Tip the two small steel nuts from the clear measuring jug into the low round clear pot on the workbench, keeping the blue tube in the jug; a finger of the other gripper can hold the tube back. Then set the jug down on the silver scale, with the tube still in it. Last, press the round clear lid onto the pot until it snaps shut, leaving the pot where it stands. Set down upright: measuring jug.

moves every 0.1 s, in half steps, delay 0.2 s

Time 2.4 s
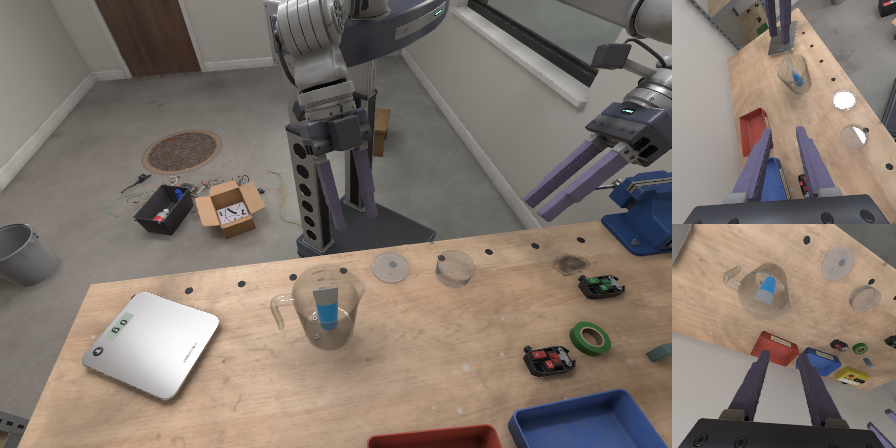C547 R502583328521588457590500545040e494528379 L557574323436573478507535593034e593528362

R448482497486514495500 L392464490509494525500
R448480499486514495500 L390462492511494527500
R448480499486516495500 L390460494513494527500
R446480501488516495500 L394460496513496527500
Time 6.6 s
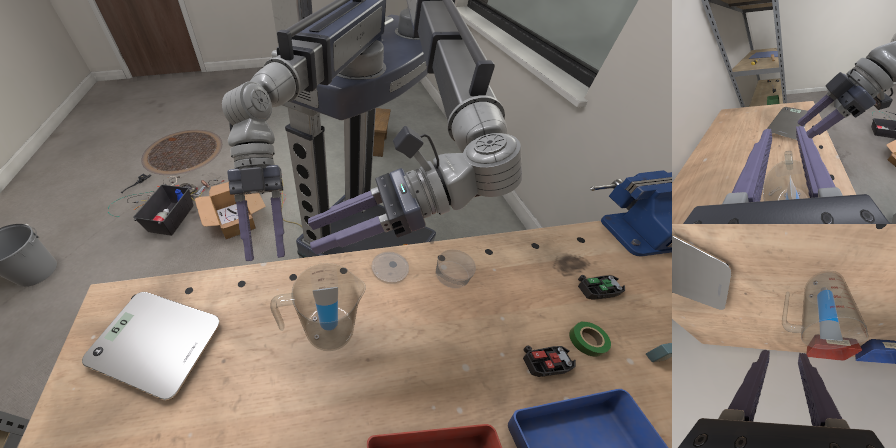C547 R467609329509572431599500513040e473564395 L489587322408537488487500599034e548564355

R502530502e500542506 L502530502e502542498
R500516500e498524502 L502516502e502524498
hold
R502496502
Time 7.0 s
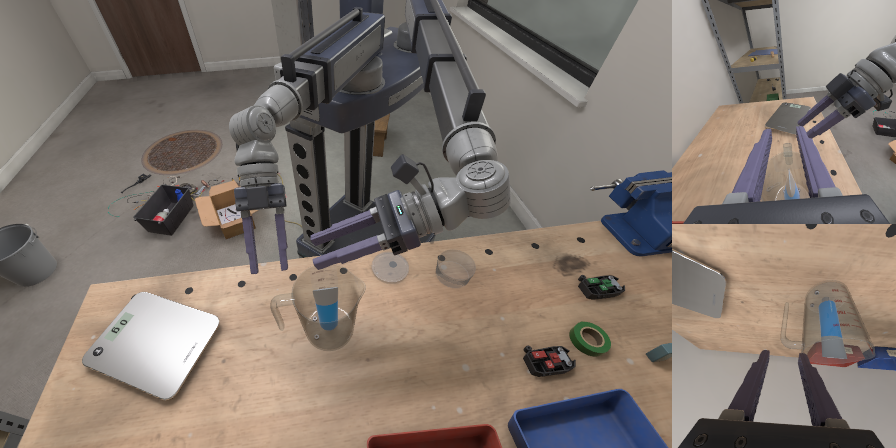C547 R467616329509571430599500513040e473571396 L489594322407536488487500599034e549571355

hold
hold
L502498500
hold
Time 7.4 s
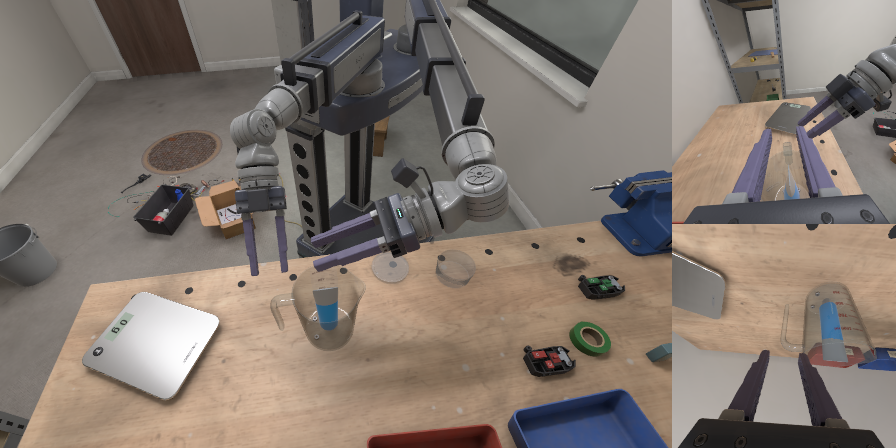C547 R467617329509571430599500513040e473572396 L489595322407536488487500599034e549572355

R502504500e500508500 L502504502e500508498
R502516500e500522500 L502518502e500522498
R502534502e500536498 L502534502e500536498
R502548502e500544496 L502548500e498544498
R502558502e498548492 L502558500e496548498
R502554500498500500500e498546492 L502556502e496546498
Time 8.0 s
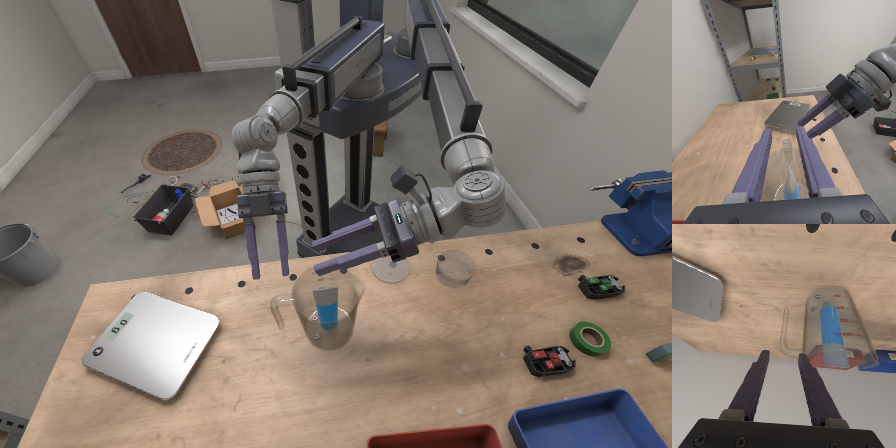C547 R467622329509571430599500513040e473579396 L489600323407536488487500599034e549579355

R500550500e498546496 L502550502e498546498
R502548502e498546500 L502546502e498546498
R502550502e498546498 L502548500e498546498
R502550502e498546498 L502550502e498546498
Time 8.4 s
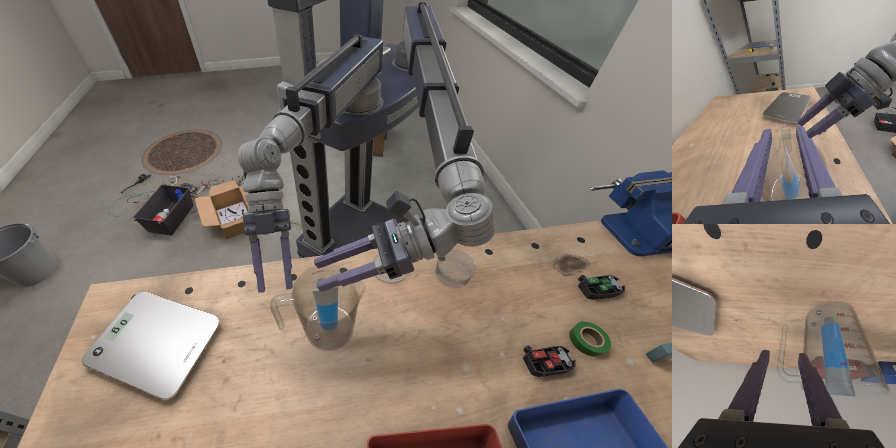C547 R467633329509572431599500513040e473589395 L489611322408537488487500599034e549589355

R500542500e498546502 L502542502e500546498
R500528502e498538504 L502526502e502538498
L502510500
hold
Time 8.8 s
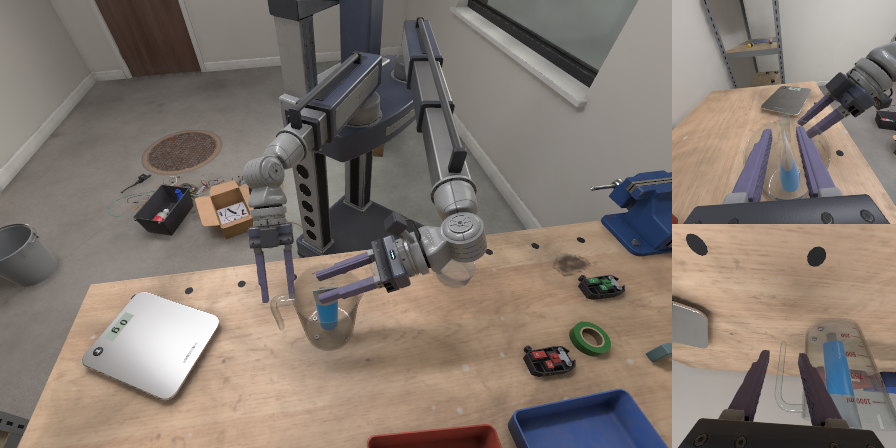C547 R467642329509571430599500512040e473598396 L489621323408536488487500599034e549598355

hold
R502496500
hold
R502496500500500500490 L502498502500500500490
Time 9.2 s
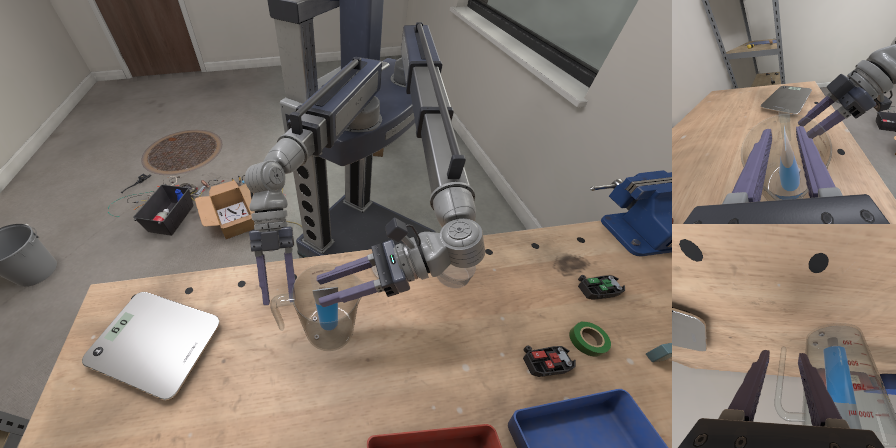C547 R467643329509570430599500512040e473599396 L489621322407536488487500599034e549599355

R504496492 L502500502500500498500
R505496478 L502502502
R508498464500498500500 L502504502500498496500
R508496456 L502506504500498496500
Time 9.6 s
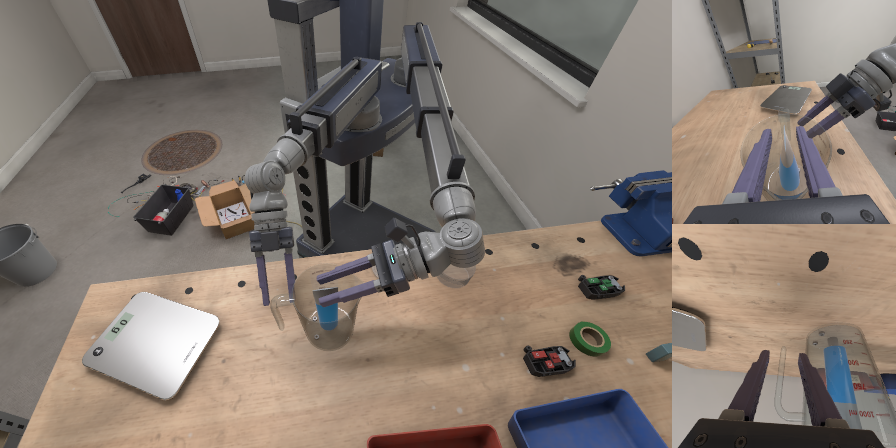C547 R467643328509570429599500512035e473599394 L489622323408536488487500599033e549599355

R510496456 L502508504500498494500
R508496462500498500470 L502508504500498494476
R506496470 L502504502
R505496478 L502502502
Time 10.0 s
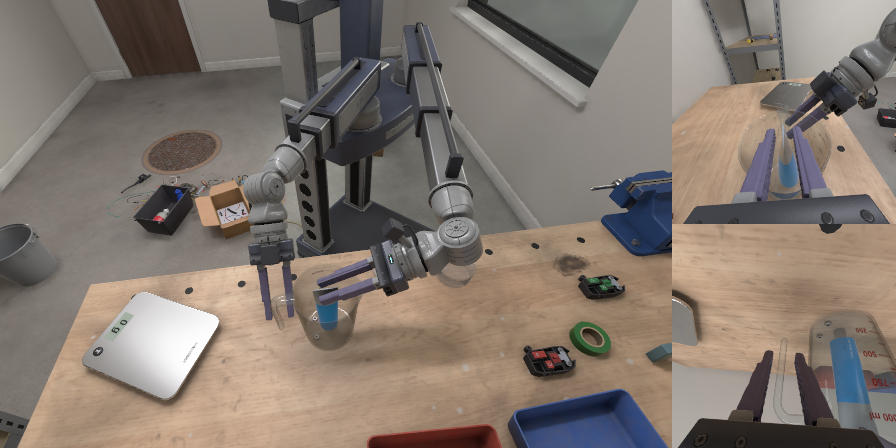C547 R469643319510570430599500513025e473599385 L489624323409539487486500599019e548599356

R507496488 L504500502500500498500
hold
hold
hold
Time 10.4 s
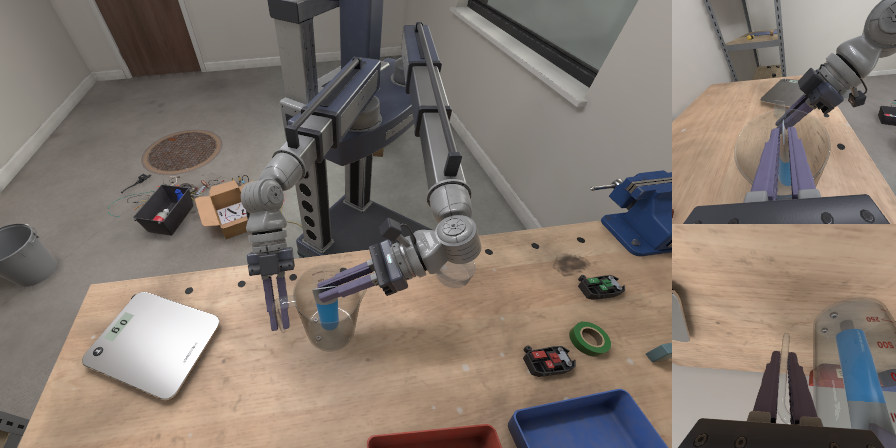C547 R469643316512571430599498514009e472599382 L489624323410540486485501599010e548599357

L502498500502500500500
L502492500502500502500
L502490500500500504500
hold
